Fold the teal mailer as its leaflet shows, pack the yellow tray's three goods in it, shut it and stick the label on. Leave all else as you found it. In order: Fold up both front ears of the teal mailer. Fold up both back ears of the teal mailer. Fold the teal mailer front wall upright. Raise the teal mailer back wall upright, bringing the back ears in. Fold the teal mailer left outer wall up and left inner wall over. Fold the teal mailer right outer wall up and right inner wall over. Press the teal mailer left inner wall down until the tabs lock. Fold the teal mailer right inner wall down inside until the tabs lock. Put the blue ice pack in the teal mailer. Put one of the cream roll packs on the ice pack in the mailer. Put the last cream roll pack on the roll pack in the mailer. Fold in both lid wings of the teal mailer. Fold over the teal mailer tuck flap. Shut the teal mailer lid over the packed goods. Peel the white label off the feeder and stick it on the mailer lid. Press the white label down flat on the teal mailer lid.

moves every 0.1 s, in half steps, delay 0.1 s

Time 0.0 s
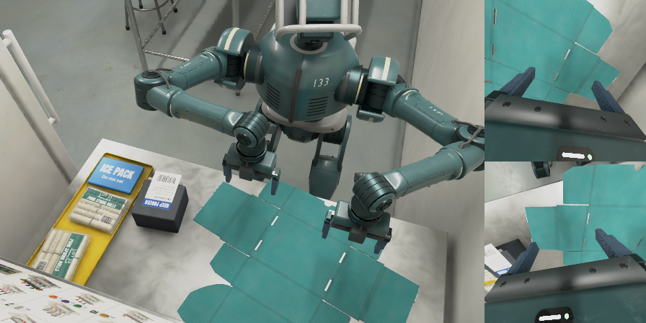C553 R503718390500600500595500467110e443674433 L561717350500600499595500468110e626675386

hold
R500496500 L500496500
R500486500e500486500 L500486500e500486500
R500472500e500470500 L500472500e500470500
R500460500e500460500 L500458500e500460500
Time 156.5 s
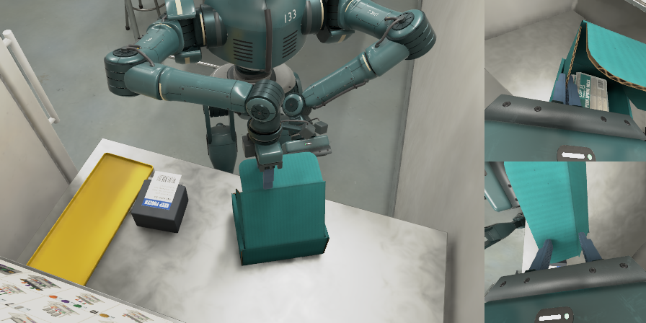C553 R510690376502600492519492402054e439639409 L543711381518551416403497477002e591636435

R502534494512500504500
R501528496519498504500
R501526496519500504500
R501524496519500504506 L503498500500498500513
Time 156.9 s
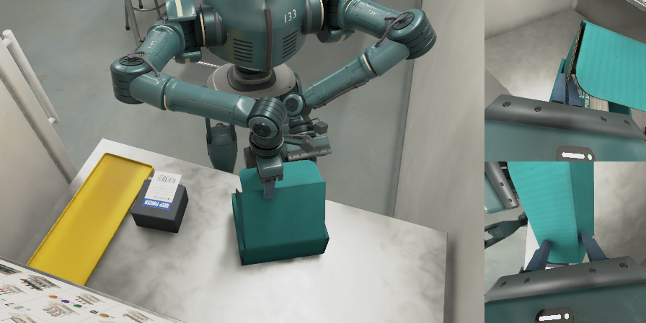C553 R510695375500600503519503402062e443643407 L543711381518552416403497477002e591636435

R502520497
R502510497502500501500 L499498504
R501504498 L492482529
R501504498496500499500 L493468551503500500500
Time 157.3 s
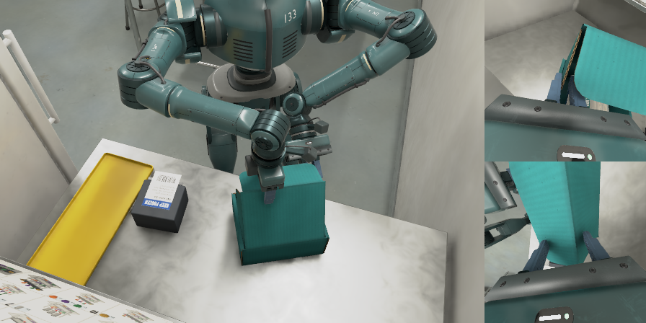C553 R510697375498600508519508402067e445644406 L543709383519551416403497476015e591635435

R499508502491500499500 L527472541513502502500
R499512504485500497500 L568482521527504504540e585466560
R500518507478500497500 L588492514534504504540e598466577
R497522510470500494496 L589494519534502504540e597482581
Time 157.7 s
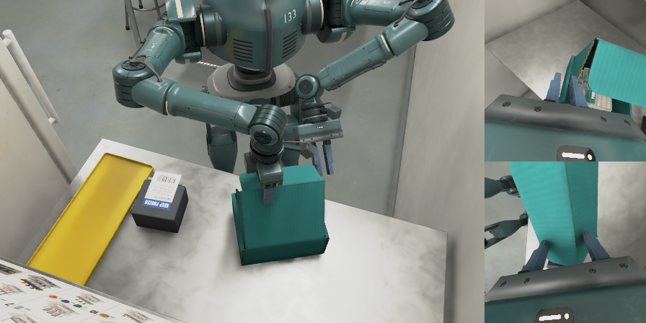C553 R510699376500600498519498402067e441644407 L554705390516565426402499478027e606628447

R496522512469500492500 L586494527533502506539e601512582
R497522510467500494495 L584494530533504506500e597528584
R497524510467500494500 L584496533533504506500e580532581
R496524509467500494500 L578496531531504505500e565538574
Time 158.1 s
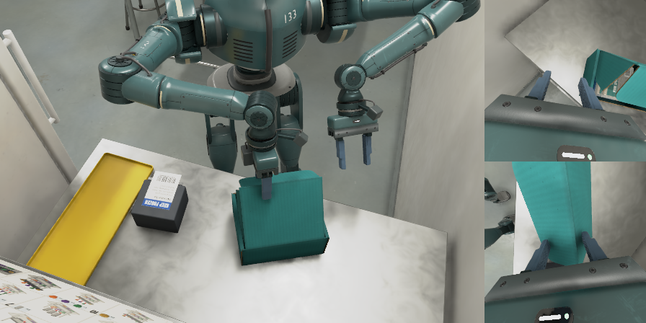C553 R510704379505596473519473406062e433643409 L573703397511582444402499480063e627633465

R497522508469500495500e485494507 L548496519519502501500e537528541
R497524508470500494497 L515500506507500500500
R497524505470500494500
R497524505472500495500
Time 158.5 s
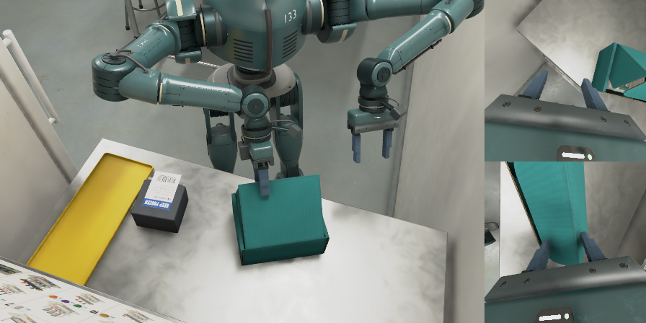C553 R509708382510587452517451414059e431643410 L579703399509587451402499481066e632636471

R497522505475500497500
R498522503478500497500
R498520503481502496500
R499522504481502496497
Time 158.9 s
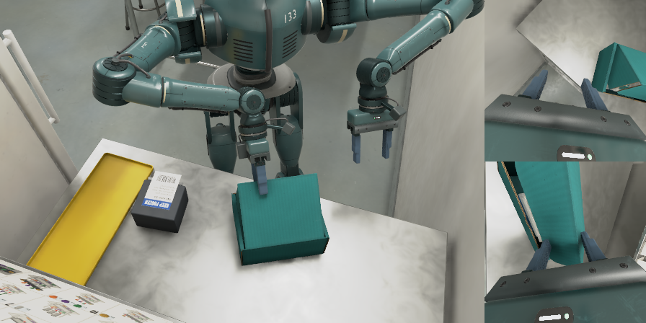C553 R509712383513578438515437424059e431646409 L579703399509587451402500481066e632636471

R499524504480500498500
R498526506480500498500
R499518502487500498500
hold
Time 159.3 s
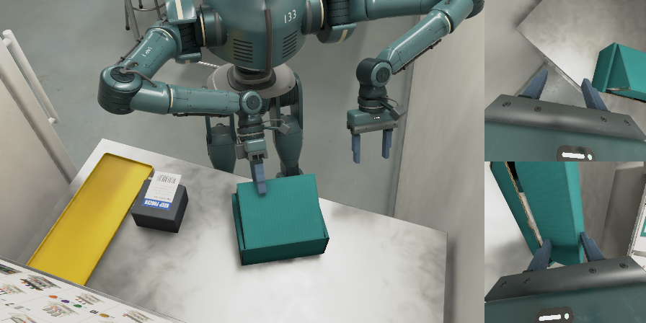C553 R508716385515568428513427433057e433650407 L579703399509587451402500481066e632636470

hold
hold
R500508500506504502500
R501514506510508503500
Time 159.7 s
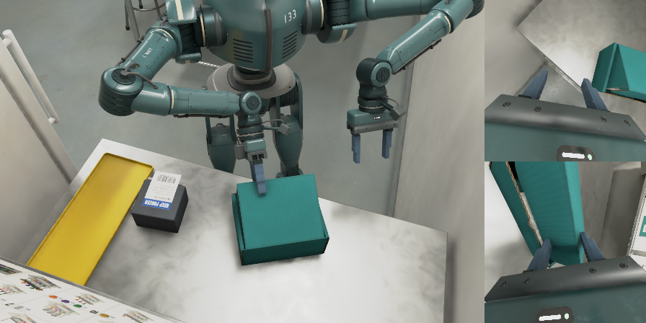C553 R508717385514569429512428432057e433650407 L579703399509587451402500481066e632636470

R501516508508506503500
R500516510503502502513
R499516512
R498518513502500501523e505504496
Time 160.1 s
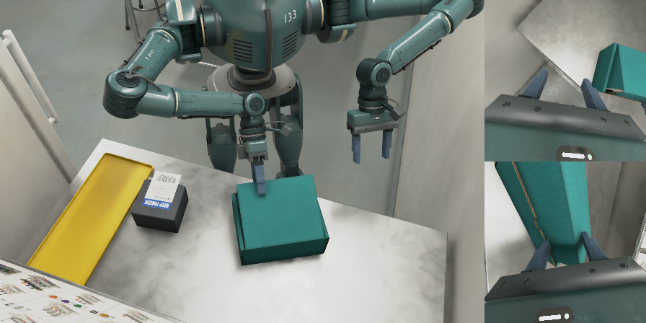C553 R508720388511572431511430429070e435652406 L579703399509587451402500481066e632636470

R498526513e508508496
R498534513502500501509
R499540512
R497542510
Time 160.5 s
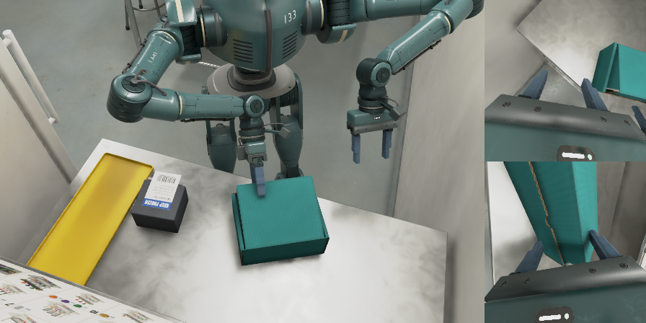C553 R508726391511572431511430429088e438655405 L579703399509587451402500481066e632636471

R498540506
R499538504
R499530502
R500520500
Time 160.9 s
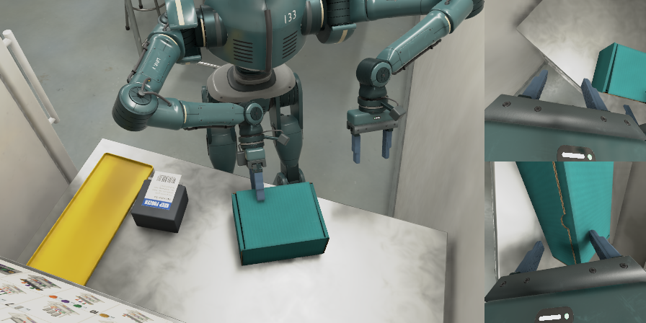C553 R508734392511572431512430429088e439661405 L579703399509587451402500481066e632636471

R500512500
hold
hold
R500502500
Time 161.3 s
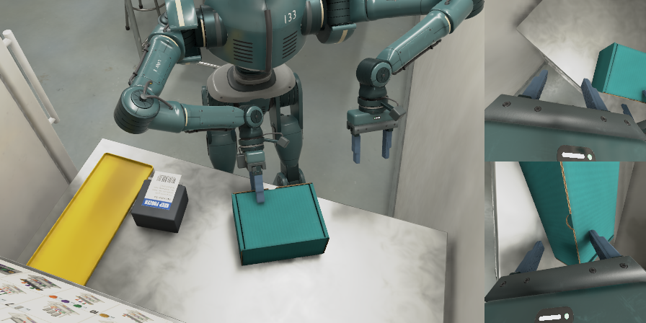C553 R508735392511572431511430429088e440662404 L579703399509587451402500481066e632636471

hold
hold
R500480507
R498456516
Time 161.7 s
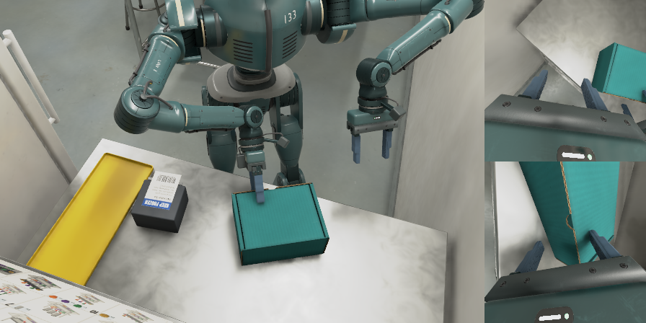C553 R508734393511572432512431429088e439661405 L579703399509587451402500481066e632637471

R496426519e488450506
R495414521e490440510
R498444513
R499480504
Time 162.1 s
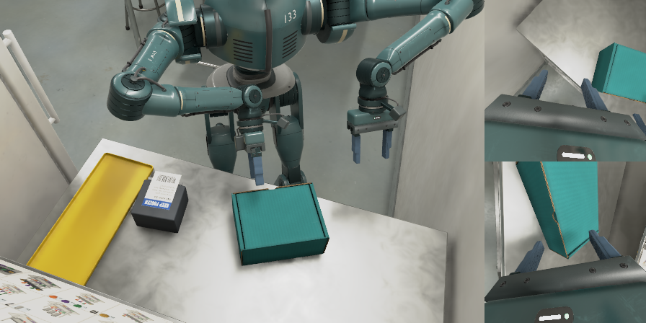C553 R507719396511572431512431429088e437651406 L579703399509587451402500481066e632636471

hold
hold
B499500499
B492502494
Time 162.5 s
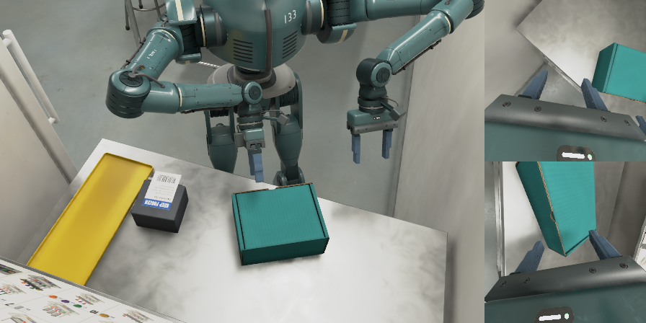C553 R507719396510572432511431429088e437651406 L579703399509587451402500481066e632636471

B478506484
B463511472
R501496506498500499500 B453514464
B449516461
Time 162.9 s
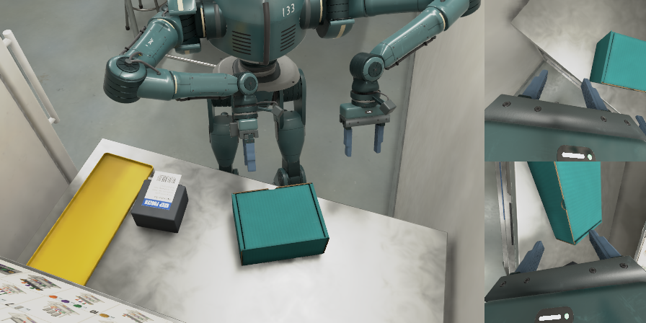C553 R500719411506572431506431428088e431651427 L572703409506587450401500488066e630636476

B451515462
B457513467
B469509476
R500502497 B484505487
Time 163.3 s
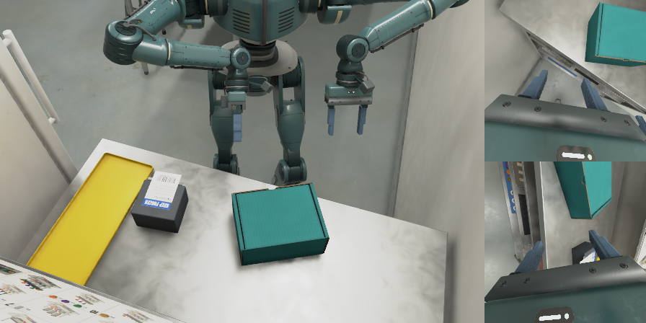C553 R493718433499572430499430428088e426651454 L565703423501586450400500498066e629636483

hold
hold
hold
hold
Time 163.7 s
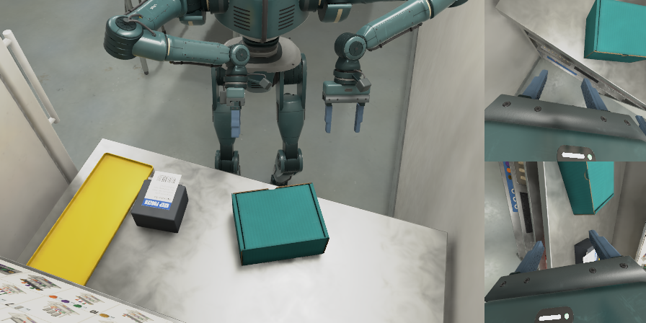C553 R493719433498572431498431428088e426651455 L565703423500587450400500499066e629636484

hold
hold
R500498493500500500494
R498480464497502500500
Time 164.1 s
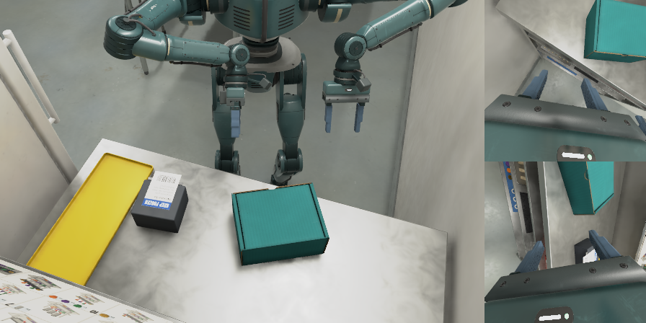C553 R493719433498572431498431428087e426651456 L565703423500587450400500499066e629636484

R493462434497506500500
R485458418497508500494
R476462419497506500500
R455472431496506499494
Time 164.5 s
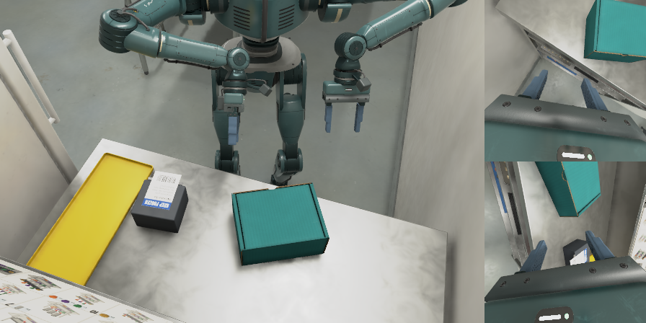C553 R490710416494570429495429430076e422647458 L565703423500587450400500499066e629636484

R433484442494506501500e452494530
R416494455494506501494e441498539
R411498466496506499500e433506546
R410506482496506499494e436514548
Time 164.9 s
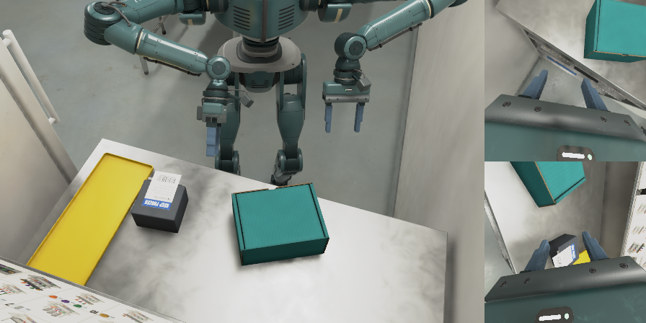C553 R473708406491568427492427433064e410647466 L565703423500587450400500499066e629636484

R410516499496506502500e440518550
R421530522496506502494e445524549
R429542541496508499500
R438546552496508499494
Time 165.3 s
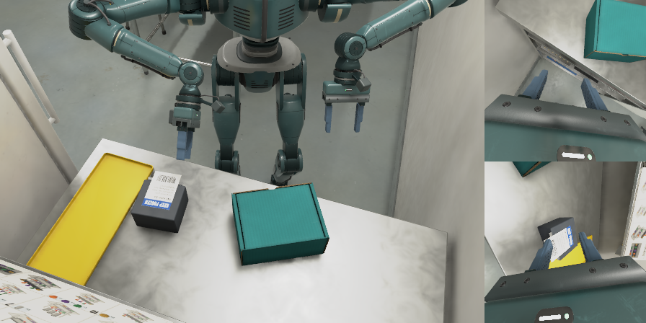C553 R455714410487566426489425435052e397653478 L565703423500587450400500499066e629636484

R444544551496506502500
R467528533
R489510512500502500500
R500502500
